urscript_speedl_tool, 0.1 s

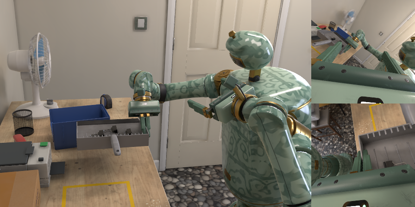R -10 575 1112, 14 74 -66, -98 -1 -21, 3. L 159 326 886, -51 7 86, 78 -38 49, 110. Camera 1585, 2 38 93, 100 -4 0

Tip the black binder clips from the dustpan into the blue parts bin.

speedl(in_tool([-0.084, 0.108, -0.137, 0.12, 0.06, -0.13]), a=5) # right
rq_move(255) # right
speedl(in_tool([0.000, 0.000, 0.000, 0.00, 0.00, 0.00]), a=5) # left
rq_move(0) # left
